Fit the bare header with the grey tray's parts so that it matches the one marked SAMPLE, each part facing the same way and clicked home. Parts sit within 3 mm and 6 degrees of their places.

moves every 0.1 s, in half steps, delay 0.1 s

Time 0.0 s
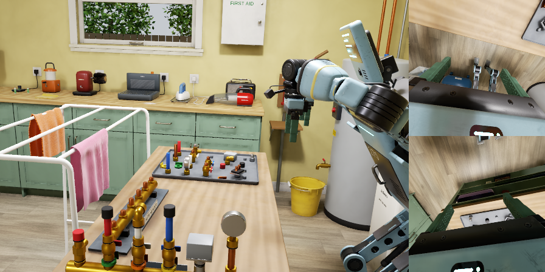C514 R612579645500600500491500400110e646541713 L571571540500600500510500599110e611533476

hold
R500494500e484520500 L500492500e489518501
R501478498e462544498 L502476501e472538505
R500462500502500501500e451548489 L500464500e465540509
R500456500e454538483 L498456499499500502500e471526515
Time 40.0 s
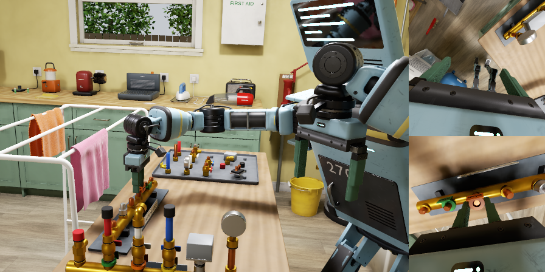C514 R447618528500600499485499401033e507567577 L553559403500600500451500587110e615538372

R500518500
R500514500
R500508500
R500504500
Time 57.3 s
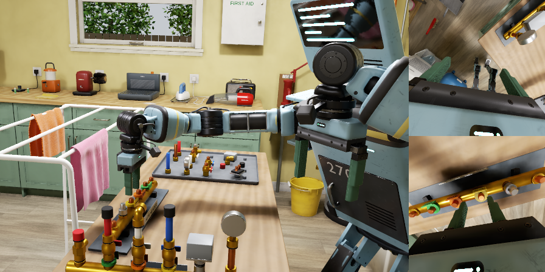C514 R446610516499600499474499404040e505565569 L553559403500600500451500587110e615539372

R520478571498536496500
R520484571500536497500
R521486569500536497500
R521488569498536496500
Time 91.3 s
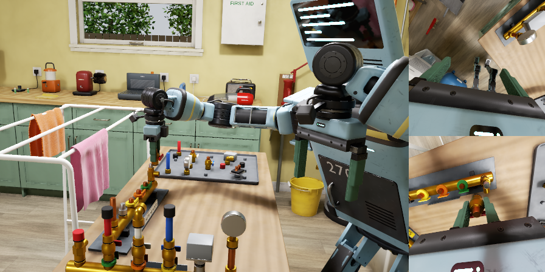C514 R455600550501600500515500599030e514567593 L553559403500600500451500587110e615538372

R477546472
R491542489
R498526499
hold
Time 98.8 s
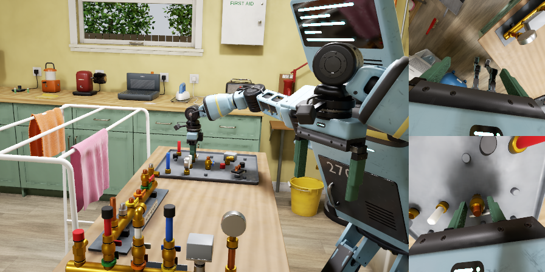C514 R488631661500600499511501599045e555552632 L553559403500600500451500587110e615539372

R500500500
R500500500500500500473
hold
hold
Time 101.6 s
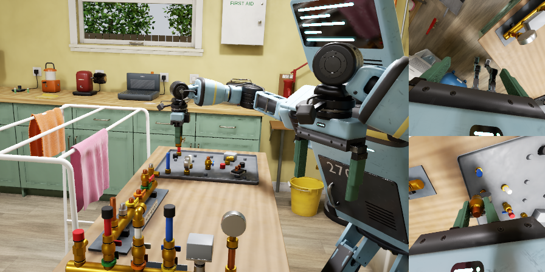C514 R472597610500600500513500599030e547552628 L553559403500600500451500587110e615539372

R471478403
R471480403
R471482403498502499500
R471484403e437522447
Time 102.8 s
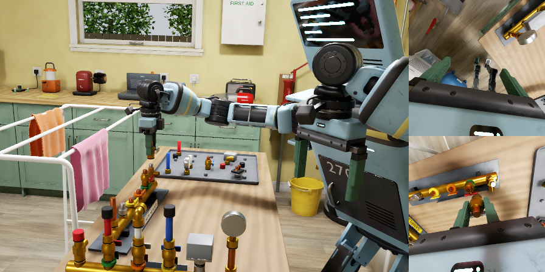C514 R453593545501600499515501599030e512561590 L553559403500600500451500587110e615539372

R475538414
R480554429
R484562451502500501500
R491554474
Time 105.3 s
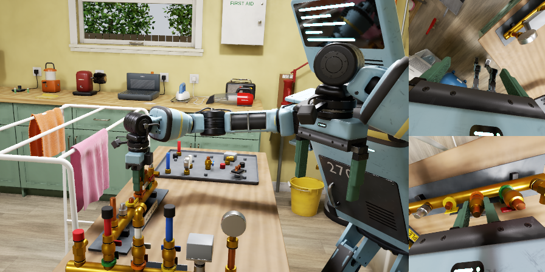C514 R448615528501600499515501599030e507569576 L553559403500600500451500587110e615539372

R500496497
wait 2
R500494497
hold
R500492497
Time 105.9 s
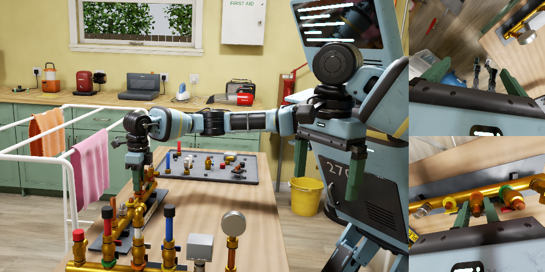C514 R448615528501600499515500599030e507569576 L553559403500600500451500587110e615539372

hold
hold
R500498500500500500500
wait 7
R500500500500500500511
hold
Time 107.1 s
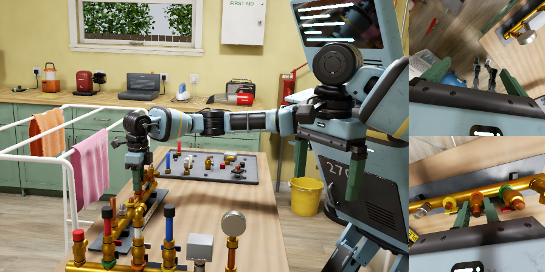C514 R448615528501600499515500599030e507569576 L553559403500600500451500587110e615539372

hold
hold
R500496500
R500474500
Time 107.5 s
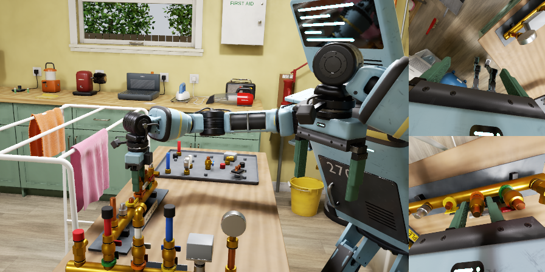C514 R448615528501600499515500599041e507569576 L553559403500600500451500587110e615539372

R500452500
R506438505
R511436518500500500504
R521444543
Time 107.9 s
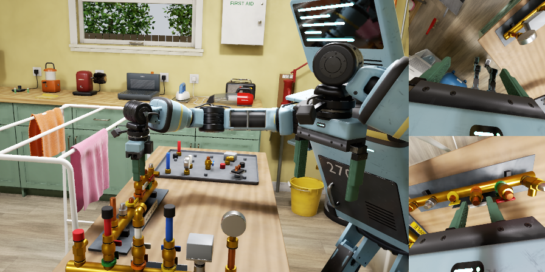C514 R449602530501600499515501599045e507564577 L553559403500600500451500587110e615539372

R532456563
R542474580
R548486588
R548496590
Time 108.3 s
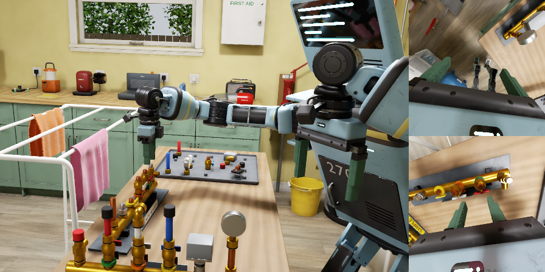C514 R458595546501600499515501599045e514562594 L553559403500600500451500587110e615539372

R548502590500498500500
R548508590
R548510590
R548514590
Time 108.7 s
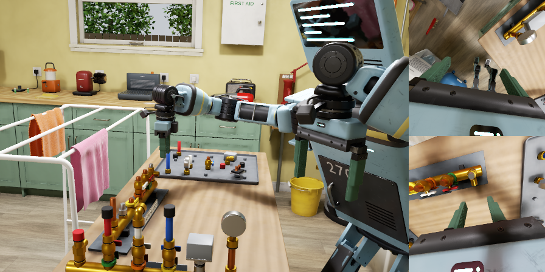C514 R468597566500600499514501599045e527560613 L553559403500600500451500587110e615539372

R550516589
R550516589498498499500
R547518589
R547520589
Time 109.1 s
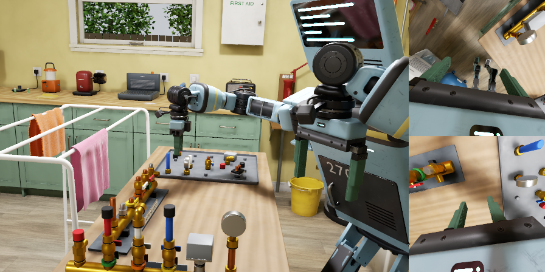C514 R479600586500600499513501599045e544555626 L553559403500600500451500587110e615539372

R548522588e578476539
R548522588
R547524589500498500500
R548526588
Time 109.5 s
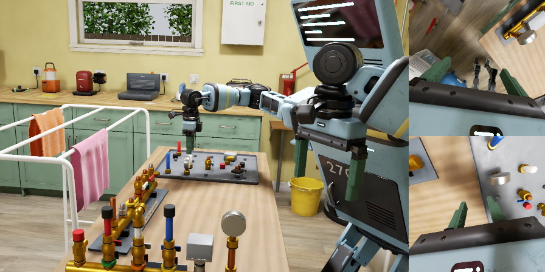C514 R489606606500600499513501599045e562549634 L553559403500600500451500587110e615538372

R547526586
R547526586e562486512
R547528586e556494509
R543528578e550496507
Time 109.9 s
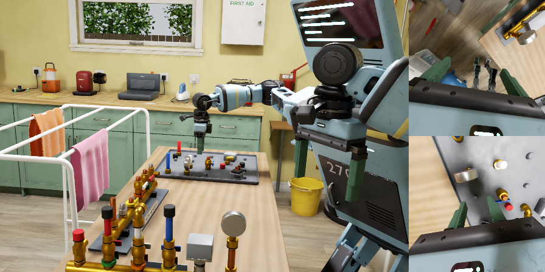C514 R500612625500600499512501599045e575546637 L553559403500600500451500587110e615539372

R538526568500498500500
R527522551
R518518534
R508510518
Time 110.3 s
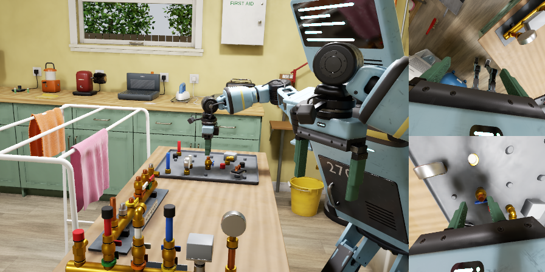C514 R506617637500600499511501599045e582545637 L553559403500600500451500587110e615539372

hold
R500500500
hold
R500504500
R500518500
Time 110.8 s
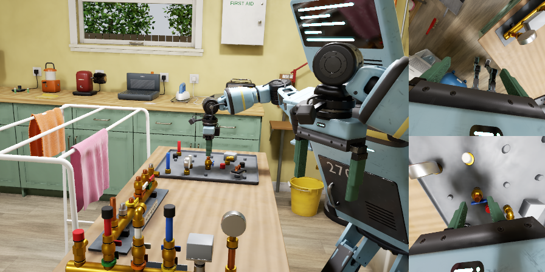C514 R506617637500600499512501599045e582545637 L553559403500600500451500587110e615539372

R498532499
R498542499
R500546500e489514501
R502540501e492512501
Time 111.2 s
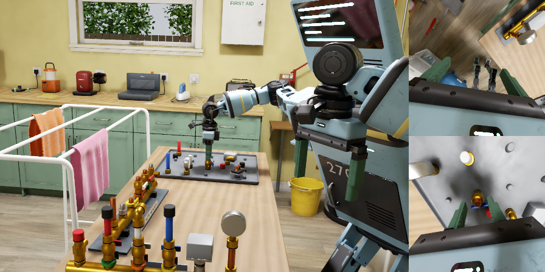C514 R506625637500600499512501599045e579547637 L553559403500600500451500587110e615539372

R500530500e492508501
R500516500e494504500
R500506500e497502500
hold
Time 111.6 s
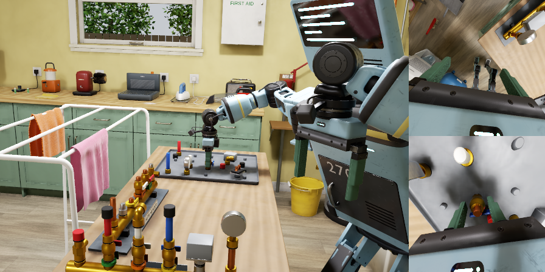C514 R506630637500600499512501599045e578548637 L553559403500600500451500587110e615539372

R500500500
R500500500501500498473
hold
hold
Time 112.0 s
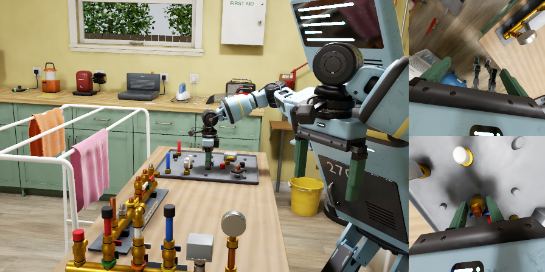C514 R506631637501600500512500599031e578548637 L553559403500600500451500587110e615539372

hold
R500498500
R500488500
R500476500
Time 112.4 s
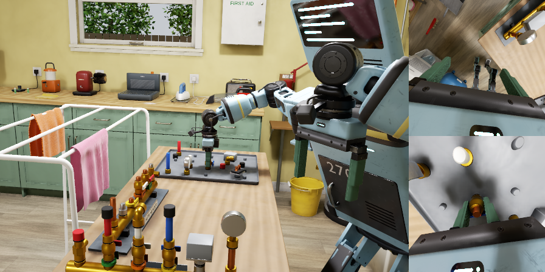C514 R506630637501600500512500599030e578547637 L553559403500600500451500587110e615539372

R500462500
R500452500
R498458499
R498472499e510502501
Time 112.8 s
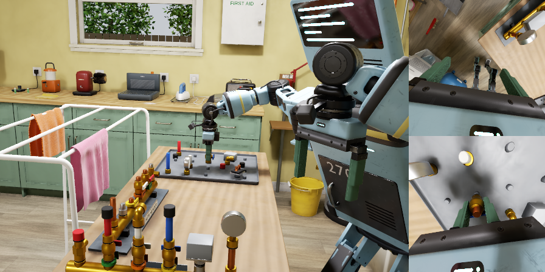C514 R506621637501600500512500599030e580545637 L553559403500600500451500587110e615539372

R500486500e507504501
hold
hold
R500498497
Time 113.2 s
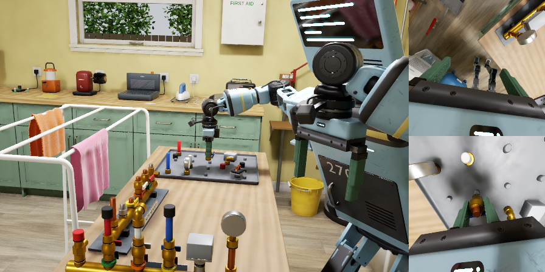C514 R506619637501600500512500599030e581546637 L553559403500600500451500587110e615539372

R492490485
R482480466
R472472444
R466468427
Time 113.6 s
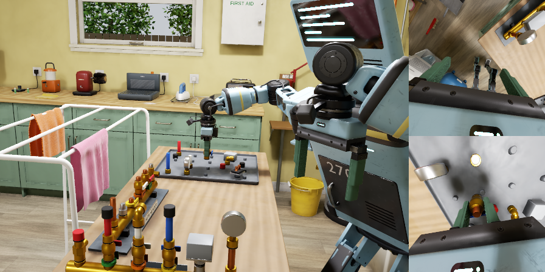C514 R503616630501600500512500599030e578545637 L553559403500600500451500587110e615539372

R459466419e459510496
R458468415e450516493
R458468412499502502500e447516491
R458470412e438518486
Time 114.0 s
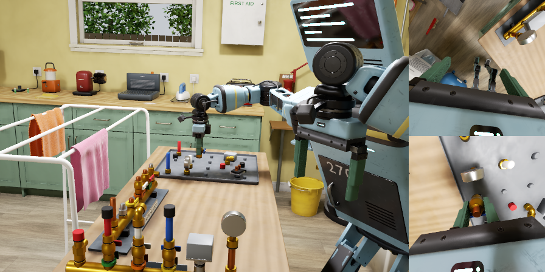C514 R494608611500600499512500599030e567548635 L553559403500600500451500587110e615539372

R458470412
R458472412
R458472412
R456474411500502500500
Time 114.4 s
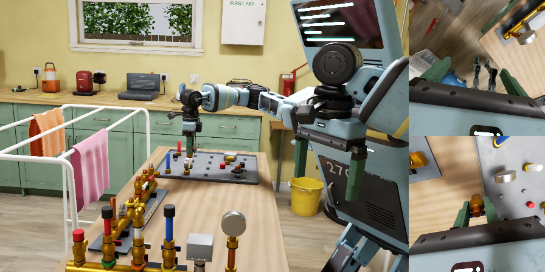C514 R484602592500600499512501599030e552552630 L553559403500600500451500587110e615539372

R456474411
R457476409
R457478409
R457480409
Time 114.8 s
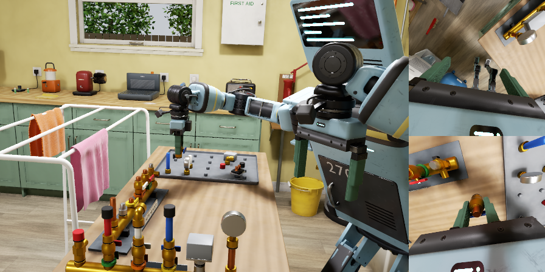C514 R475597572501600499513501599030e534559619 L553559403500600500451500587110e615539372

R456482411500502500500e428514431
R456482411e433510425
R457484409e440506423
R456490408e444506416
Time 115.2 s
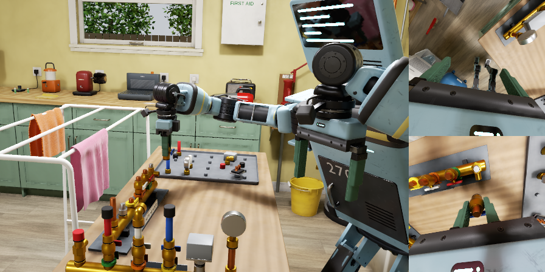C514 R465593552501600499514501599030e519561603 L553559403500600500451500587110e615538372

R456494408e448502411
R456496408e456488414
R456502411e463482414
R456508411499502502500
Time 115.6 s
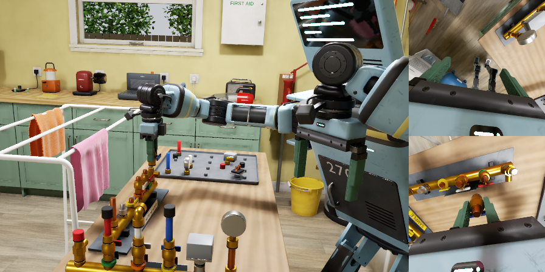C514 R455593532502600499514501599030e509560583 L553559403500600500451500587110e615538372

R458520412
R461534417
R469548435
R476558455
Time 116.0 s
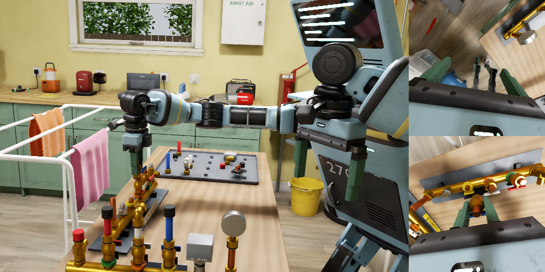C514 R447600514502600499515501599030e504561563 L553559403500600500451500587110e615538372

R486554477
R494544492
R498524499
R500508500
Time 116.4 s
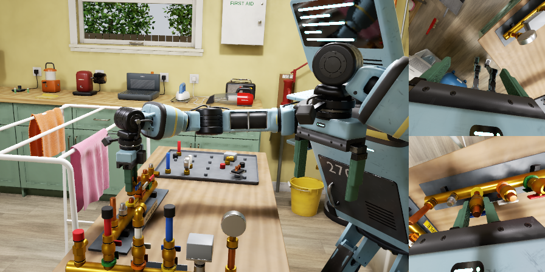C514 R445609510501600499515501599030e504564559 L553559403500600500451500587110e615538372

hold
hold
R500504500
R500508500
R500512500
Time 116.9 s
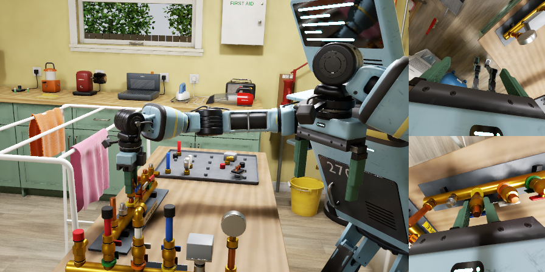C514 R445611510501600499515501599030e504565559 L553559403500600500451500587110e615538372

R500514500
R502516501
R500518500
R500524500
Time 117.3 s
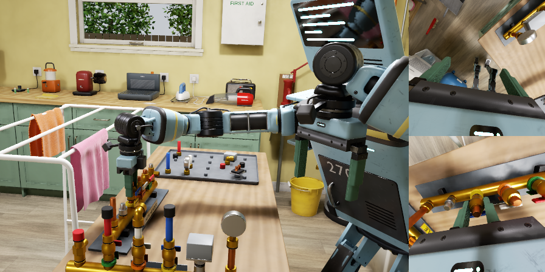C514 R445613511501600499515501599030e504566560 L553559403500600500451500587110e615538372

R500528500
R500530500
R500532500
R500526500
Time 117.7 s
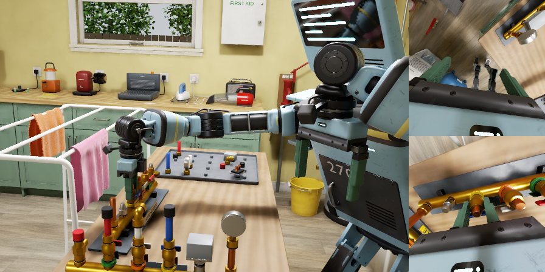C514 R445615511501600498515501599030e505567560 L554559403500600500451500587110e615538372

R500524500
R500514500
R500506500
R500500500
R500496500
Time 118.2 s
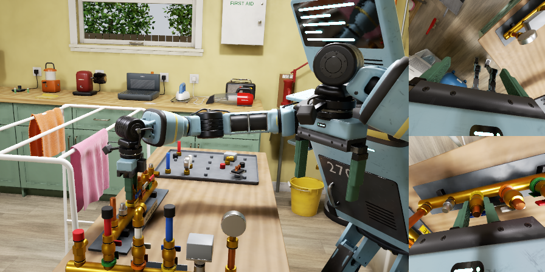C514 R445615511501600499515501599030e504567560 L553559403500600500451500587110e615539372

hold
hold
R500496500500500500511
hold
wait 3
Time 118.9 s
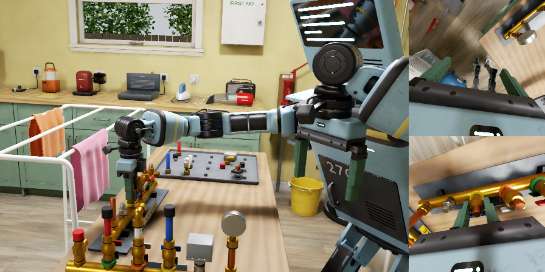C514 R445615511501600499515501599037e504567560 L553559403500600500451500587110e615538372

hold
R500492500
R500470500
R503448503
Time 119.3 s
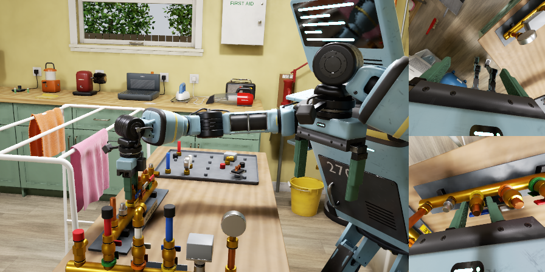C514 R445613511501600499515501599041e504565560 L553559403500600500451500587110e615538372

R509438508501498498500
R521440524501492498511
R540450546500486497500
R556464563500482497500
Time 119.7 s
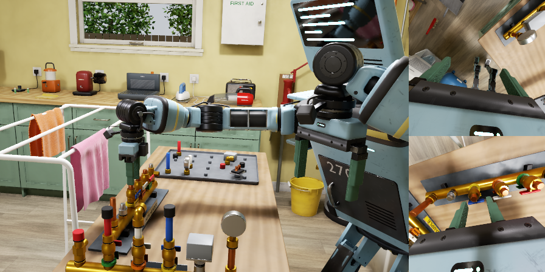C514 R449600514502600499511501599051e505561567 L553559403500600500451500587110e615538372

R566480574500478497500
R570492578501476496500
R572500579500476494500
R570506581500474494500
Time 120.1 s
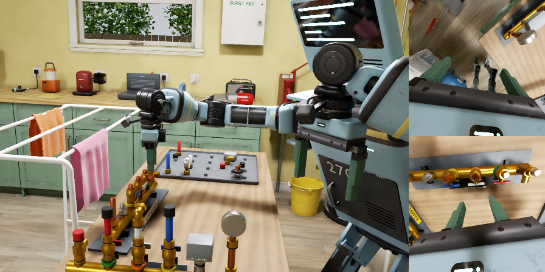C514 R463596530503600500494500600052e511562589 L553559403500600500451500587110e615538372

R572508582501474496500
R572510579501476496500
R572514579501476496500
R570516581501476496500
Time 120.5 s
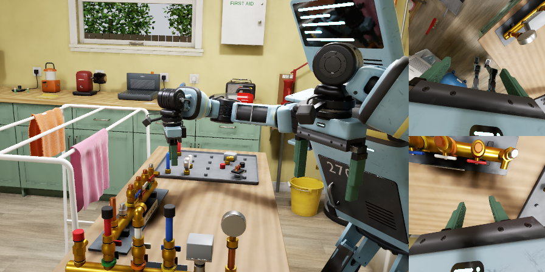C514 R479597548505600501476500597052e524561609 L553559403500600500451500587110e615538372

R570518581501476496500
R569520579500476494500
R570520578501476496500
R570520578501476496500e589470557
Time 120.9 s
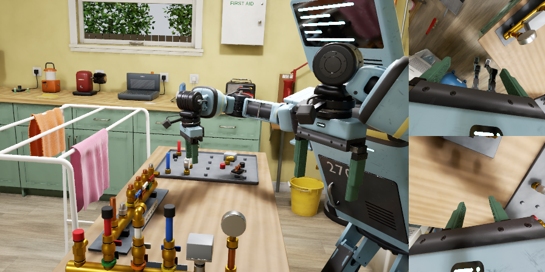C514 R494601566507600503458500591052e542556625 L553559403500600500451500587110e615538372

R569522579501476496500e592476549
R567522578503476497500e599472545
R567522578501476498500e598472533
R567524578503476497500
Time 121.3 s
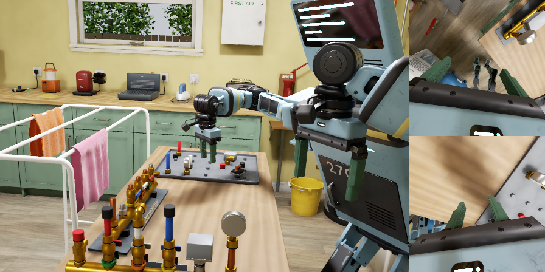C514 R509607583507600506442499581052e564550634 L553559403500600500451500587110e615538372

R569526576501476496500
R569526576503476497500
R566526577501476498500e604478503
R563528574501478498500e598484498
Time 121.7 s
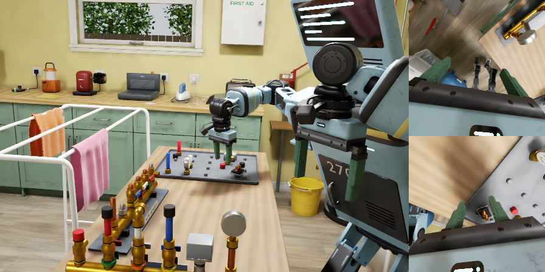C514 R524612600508599509428499569052e586544637 L553559403500600500451500587110e615539372

R558526567501480498500e586486493
R547524555501484498500e566488492
R535520539501488498500e546494493
R521514524501492498500
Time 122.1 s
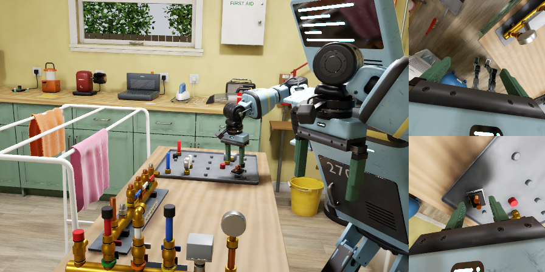C514 R536618614507599511419500558052e602541635 L553559403500600500451500587110e615539372

R509506511
hold
hold
R500520500
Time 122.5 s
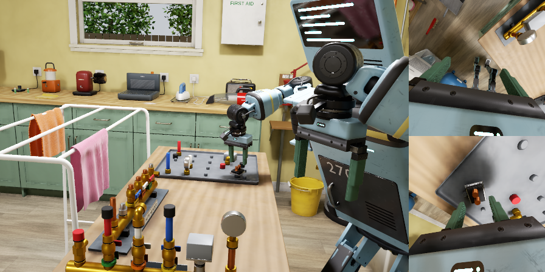C514 R538619616507599511417500556052e603541635 L553559403500600500451500587110e615539372

R502538501
R502542501
R502536501
R500522500
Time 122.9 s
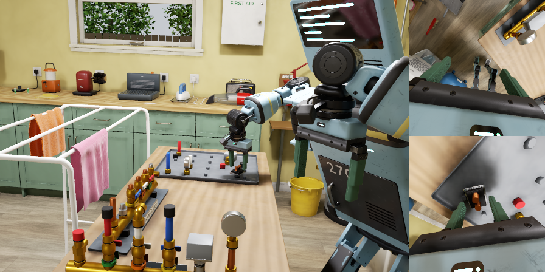C514 R538627616508599511417500556052e600542636 L553559403500600500451500587110e615539372

R500508500
R500502500
hold
R500500500500500500473
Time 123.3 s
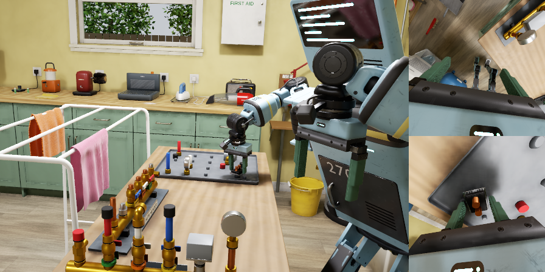C514 R538629616507599511417500556052e599542636 L553559403500600500451500587110e615539372

hold
hold
hold
R500498500e504506501
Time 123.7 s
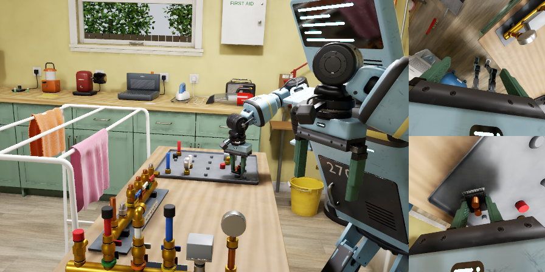C514 R538629616507599511417500556038e599542636 L553559403500600500451500587110e615539372

R500488500e508504499
R500476500
R500464500
R500454500
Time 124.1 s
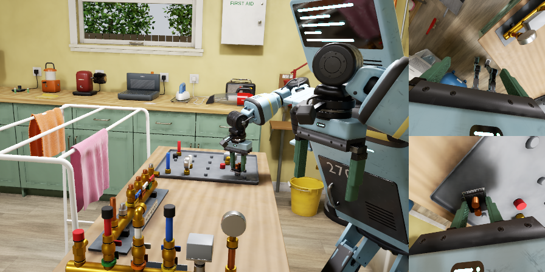C514 R538624616507599511417500556038e601542635 L553559403500600500451500587110e615539372

R500460500
R500472500e510498498
R500486500
hold
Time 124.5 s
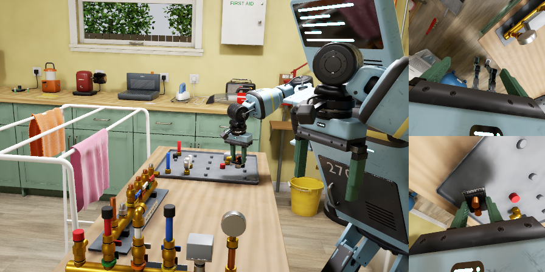C514 R538618616507599511417500556038e604540635 L553559403500600500451500587110e615539372

R500498500
hold
R498496499
R494482492500504500500
R486468482500510500500
